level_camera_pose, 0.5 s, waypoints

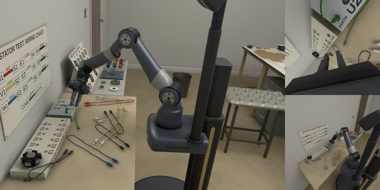R -328 665 1267, -15 73 -67, 58 61 54, 26. Base. Camera 794, 3 42 91, 100 -7 0
R418666567485573433558561554026 B500500500

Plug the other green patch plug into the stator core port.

R419677565524579444587509549026
